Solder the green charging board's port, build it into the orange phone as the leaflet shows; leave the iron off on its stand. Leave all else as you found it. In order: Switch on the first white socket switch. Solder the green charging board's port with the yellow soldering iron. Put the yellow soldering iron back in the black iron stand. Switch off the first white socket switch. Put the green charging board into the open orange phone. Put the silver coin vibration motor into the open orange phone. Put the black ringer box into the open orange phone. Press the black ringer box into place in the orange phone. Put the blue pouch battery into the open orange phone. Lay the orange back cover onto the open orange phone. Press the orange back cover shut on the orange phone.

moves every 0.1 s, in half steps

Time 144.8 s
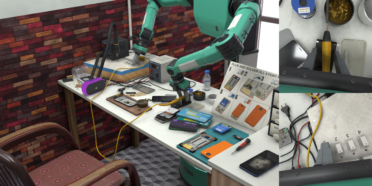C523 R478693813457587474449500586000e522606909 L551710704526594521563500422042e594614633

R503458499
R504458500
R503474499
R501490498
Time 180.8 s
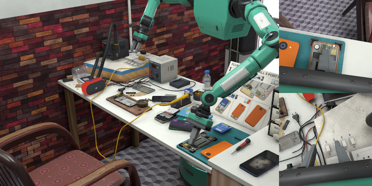C523 R479673814457586474449500586045e527598913 L546710586461586468437501577000e641610621

L502528501
L502528501503500499500
hold
hold
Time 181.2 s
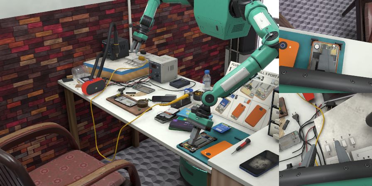C523 R479673814457586474449500586045e527598913 L546710586461586467436500577000e641611621

L503514502
L507500504502500497511
L527488521
L552476542503500499519
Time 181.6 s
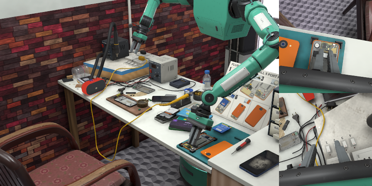C523 R478673813457586474449500586045e527598913 L548710587462587468437501577011e644609621

L570474555503500499500
L576484561502500497515
L574490560502500497500
L574492560504502498514
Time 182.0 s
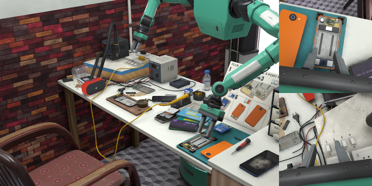C523 R479672814457586474449500586045e527598913 L564706600464588469436501577040e659604622

L574492560504502498500
L574492560502500497514
L572492559502500497500
L565496555504500498500
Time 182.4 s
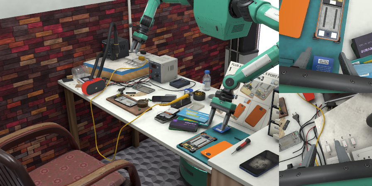C523 R479672814457586474449500586045e527598913 L580704613465589471437501578068e672598625

L543506537
L522514518
L510510506501500498500
hold
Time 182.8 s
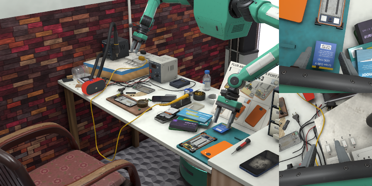C523 R479673814457586474449500586045e527598913 L586706618466590472437500578068e675597626

hold
hold
L501506503
L501514503
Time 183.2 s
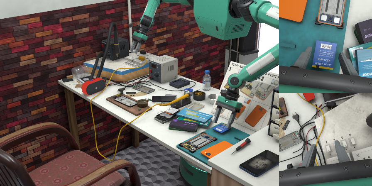C523 R479672814457586474449500586045e527598913 L586707618466590472437500578068e675597626

L502516501
L502512501
L502506501
hold
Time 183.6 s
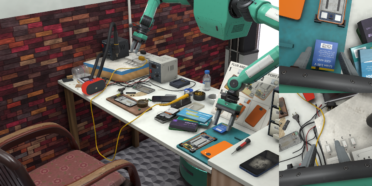C523 R479672814457586474449500586045e527598913 L586710618466590472437500578068e674599626

hold
L501500503500500500495
hold
L502498501500500500495
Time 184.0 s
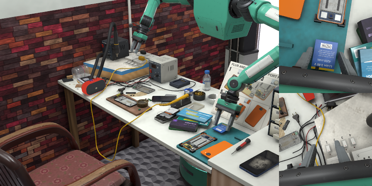C523 R479672814457586474449500586045e527598913 L586710618466590472437500578063e673599626

hold
L502498501500500500495
hold
L500498500500500500495
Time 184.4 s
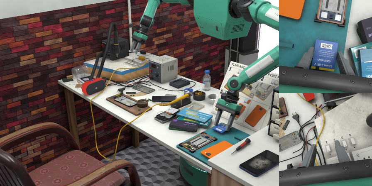C523 R479672814457586474449500586045e527598913 L586710618467590472437500578057e674599626

hold
hold
hold
L502482501
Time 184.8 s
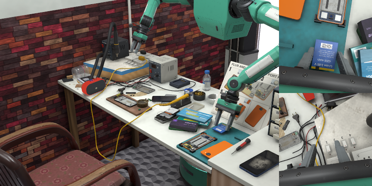C523 R479672814457586474449500586045e527598913 L586710618467590473437500578057e674599626

L495468497
L467470474
L439480450e461510487
L423492438e443518483
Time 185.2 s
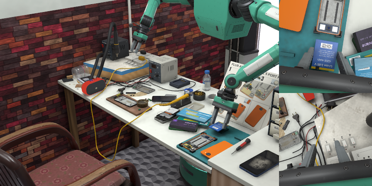C523 R479672814457586474449500586045e527598913 L579705612467590473437500578057e671599625

L418496434e437522484
L423498438e434524487
L428498444e434522489
L451508462e448518493
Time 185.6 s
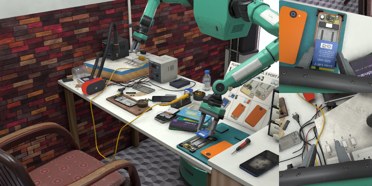C523 R479672813457586474449500586045e527598913 L561705598467590473437500578057e657603622

L476516481
L492510493
hold
L503498502
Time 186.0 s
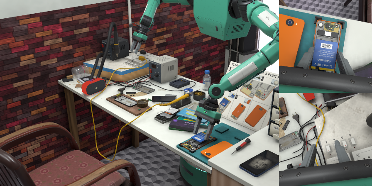C523 R479672814457586474449500586045e527598913 L558707595467590473437500578057e653605621

hold
hold
hold
L494504494
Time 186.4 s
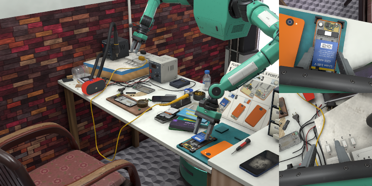C523 R479672814457586474449500586045e527598913 L558707596467590473437500578057e653605621

L487508490
L489510491
L494510494
L498510499499500502500
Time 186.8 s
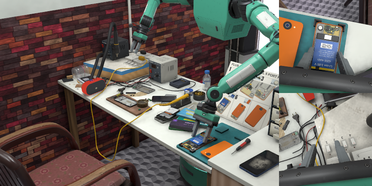C523 R478673813457586474449500586045e527598913 L556710593467590473437500578057e649607621

L502508501
hold
hold
hold
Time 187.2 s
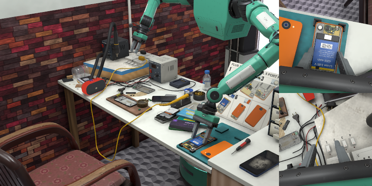C523 R479672814457586474449500586045e527598913 L556711593466590472437500578057e649608621

L502500501500500500510
L502500501500500500507
hold
hold
